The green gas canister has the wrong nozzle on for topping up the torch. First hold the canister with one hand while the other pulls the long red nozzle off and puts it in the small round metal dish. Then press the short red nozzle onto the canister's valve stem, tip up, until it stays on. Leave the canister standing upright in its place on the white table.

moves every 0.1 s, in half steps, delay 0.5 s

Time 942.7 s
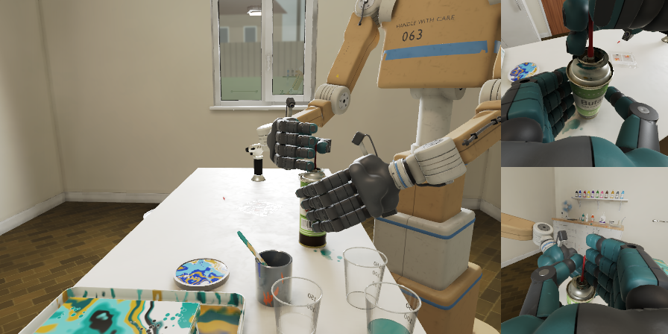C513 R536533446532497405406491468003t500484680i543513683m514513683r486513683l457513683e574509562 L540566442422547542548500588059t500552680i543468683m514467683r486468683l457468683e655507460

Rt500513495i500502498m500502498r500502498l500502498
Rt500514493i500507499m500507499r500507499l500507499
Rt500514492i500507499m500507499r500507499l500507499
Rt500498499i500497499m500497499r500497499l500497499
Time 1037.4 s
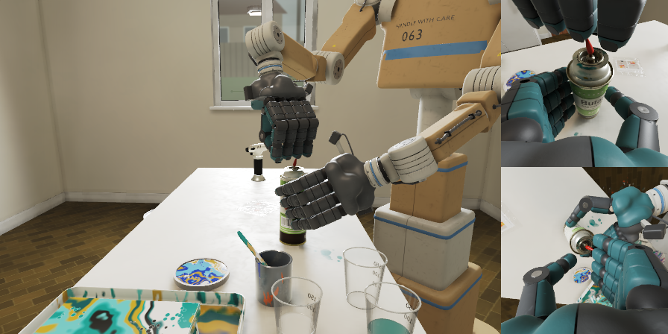C513 R519535449515595473547469417029t500471680i543526684m514526684r486526684l457526684e560484533 L529566445422547542548500588059t500552680i543468683m514467683r486468683l457468683e644500459

hold
hold
hold
R501498504496500499500
R501500504492500498500
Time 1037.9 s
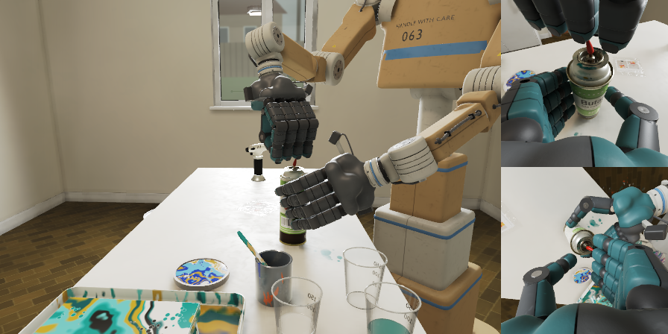C513 R519535449515595473547469418029t500471680i543526684m514526684r486526684l457526684e560484533 L529566445422547542548500588059t500552680i543468683m514467683r486468683l457468683e644500459

R500500506490500497500
R502500507491500495500
R502500507489500495500m500499500
R500500506487498494500
R500500506487498496500
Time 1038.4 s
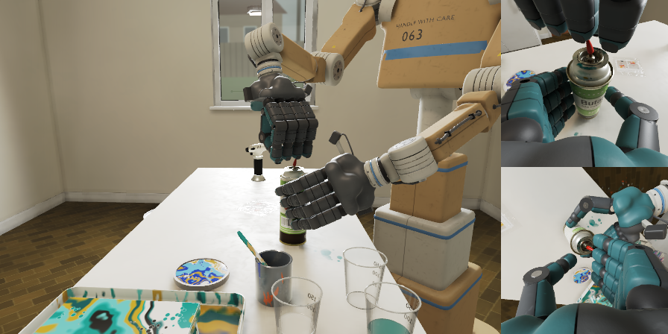C513 R519535449516594471547467418030t500471680i543526684m514526684r486526684l457526684e560484534 L529566445422547542548500588059t500552680i543468683m514467683r486468683l457468683e644500459

R501500504488500497500
R503500505490500497500
R503498503494500498500
R503498503496500499500
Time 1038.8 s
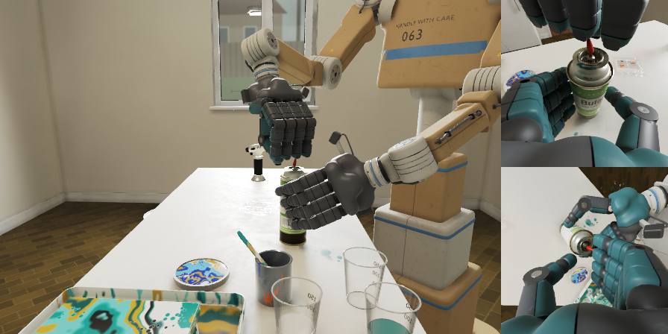C513 R519536450519591464546459421030t500471680i543527684m514527684r486527684l457527684e560487537 L529566445422547542548500588059t500552680i543468683m514467683r486468683l457468683e644500459

hold
Rm500499499
R502498501500500500500
hold
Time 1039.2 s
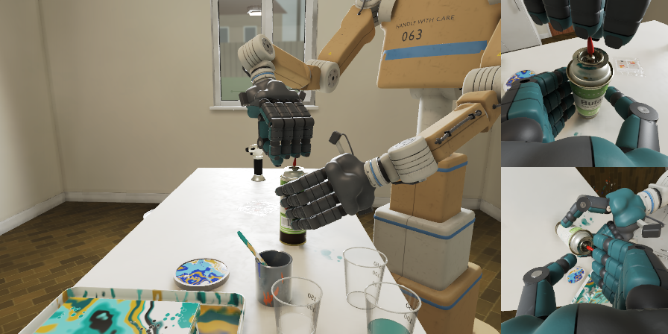C513 R518536451522588457545452425030t500471680i543527684m514527684r486527684l457527684e559490542 L529566445422547542548500588059t500552680i543468683m514467683r486468683l457468683e644500459

hold
hold
hold
R503498503498500499500
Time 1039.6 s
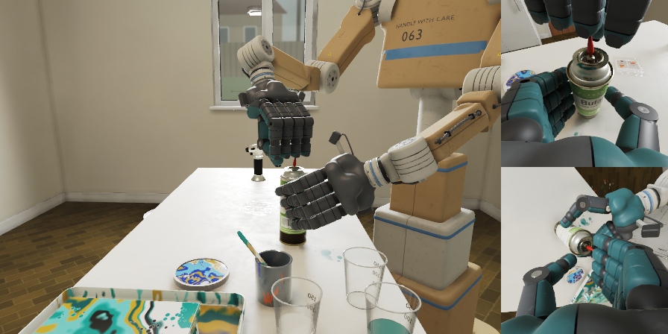C513 R518536451522587456544451425030t500471680i543527684m514527684r486527684l457527684e559490542 L529566445422547542548500588059t500552680i543468683m514467683r486468683l457468683e644500459

R503498503494500498500
R503498505492500498500
R503500505493500496500
R501500504491500495500
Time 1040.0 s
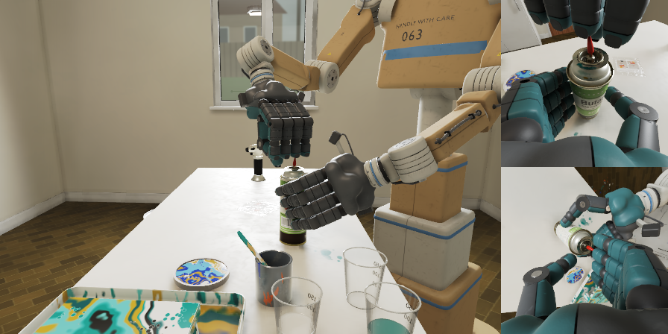C513 R518536451523587456544451425030t500471680i543527684m514527684r486527684l457527684e559490542 L529566445422547542548500588059t500552680i543468683m514467683r486468683l457468683e644500459

R501500504491500495500
R503500505491500495500
R503500505490500497500
R501500504492500498500
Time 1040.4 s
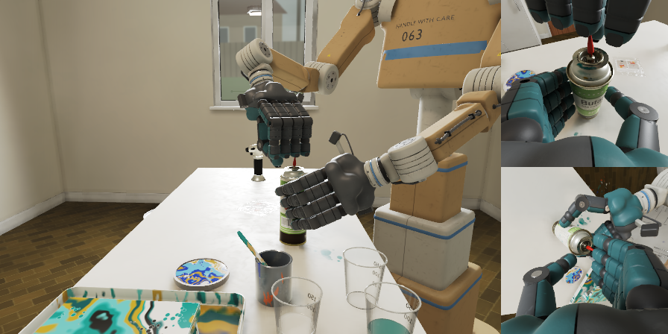C513 R518536451524585453543447427030t500471680i543526684m514526684r486526684l457526684e559491544 L529566445422547542548500588059t500552680i543468683m514467683r486468683l457468683e644500459

hold
R504498501498500499500
Rm500498499
hold
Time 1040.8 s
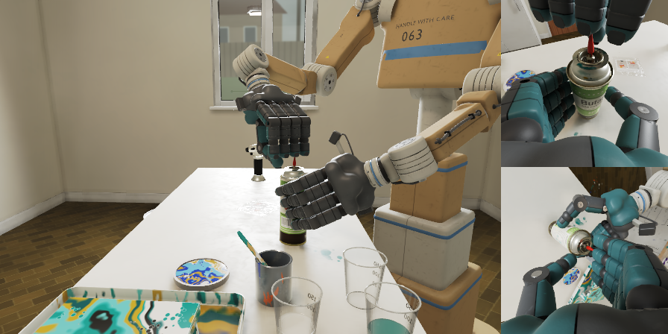C513 R518537451527580447541441431030t500471680i543526684m514526684r486526684l457526684e558492547 L529566445422547542548500588059t500552680i543468683m514467683r486468683l457468683e644500459

hold
hold
hold
R501498502
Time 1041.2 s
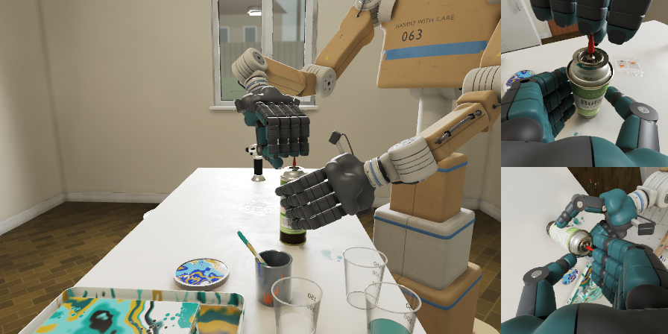C513 R518537452528578445541438433030t500471680i543526684m514526684r486526684l457526684e558493549 L529566445422547542548500588059t500552680i543468683m514467683r486468683l457468683e644500459

hold
R504500501
R504500501
hold
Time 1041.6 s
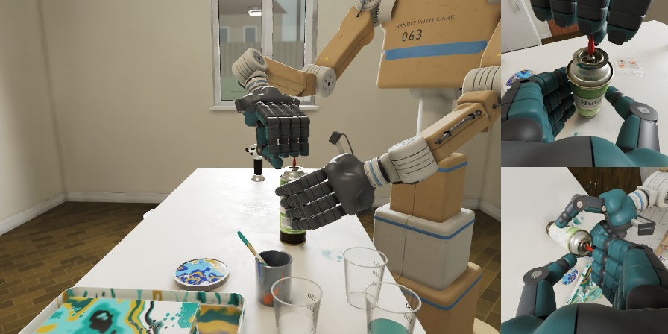C513 R518537452528578444541438433030t500471680i543526684m514526684r486526684l457526684e558493549 L529566445422547542548500588059t500552680i543468683m514467683r486468683l457468683e644500459

hold
hold
hold
hold
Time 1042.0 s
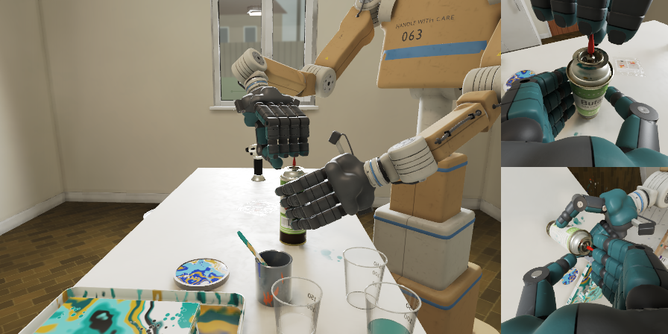C513 R518537452528578444541438433030t500471680i543526684m514526684r486526684l457526684e558493549 L529566445422547542548500588059t500552680i543468683m514467683r486468683l457468683e644500459

R504502501
hold
R505504504500500500500
hold
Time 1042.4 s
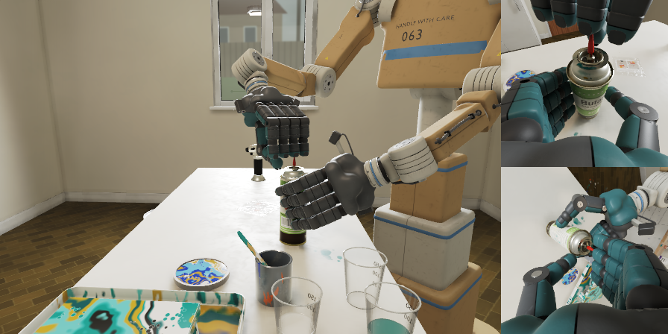C513 R518537452528578444541438433030t500471680i543526684m514526684r486526684l457526684e558493549 L529566445422547542548500588059t500552680i543468683m514467683r486468683l457468683e644500459

R503504503
hold
Rm500497498
hold
